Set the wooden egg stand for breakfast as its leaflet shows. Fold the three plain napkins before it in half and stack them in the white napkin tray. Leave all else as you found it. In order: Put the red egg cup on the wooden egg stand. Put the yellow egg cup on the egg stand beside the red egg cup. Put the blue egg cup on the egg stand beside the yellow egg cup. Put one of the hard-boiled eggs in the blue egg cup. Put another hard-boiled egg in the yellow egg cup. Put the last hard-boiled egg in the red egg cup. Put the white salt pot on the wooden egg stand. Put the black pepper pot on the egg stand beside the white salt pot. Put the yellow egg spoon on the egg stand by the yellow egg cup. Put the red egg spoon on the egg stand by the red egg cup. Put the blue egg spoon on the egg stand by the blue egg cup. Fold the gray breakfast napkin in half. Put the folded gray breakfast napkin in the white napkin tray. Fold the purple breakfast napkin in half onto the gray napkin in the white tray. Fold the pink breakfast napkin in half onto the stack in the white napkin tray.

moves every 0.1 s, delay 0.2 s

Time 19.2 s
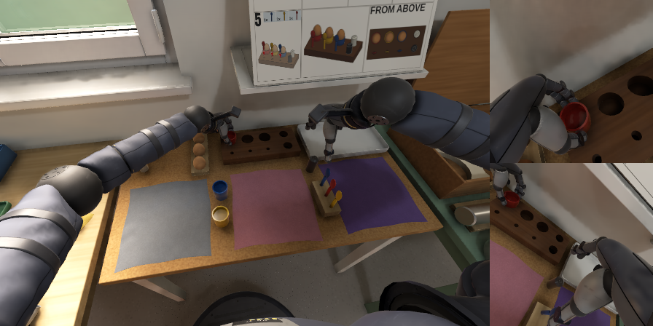C552 R550604351500600500483500599096t515488623i523606624m506606625r490540566l478539560e626569291 L487642393531595505503504400042t515484624i524426625m506426625r490457556l478458551e424586303 E490552

Lt500508500i500492500m500492500r500501502l500501501
Lt500509500i500490500m500490500r500503503l501502505
Lt500506500m500492500r500501505l500501504
Lr500501503l501502504
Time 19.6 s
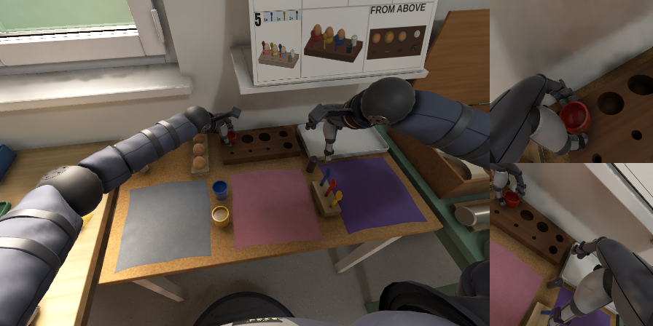C552 R550604351500600500483500599096t515488623i523606624m506606625r490540566l478539560e626569290 L487642393531595505503504400058t515491624i524418625m506418625r490458558l478460552e424587303 E490552

Lr500500502l500501504
Lr500500502l501501504
Lr500500502
Lr500500502
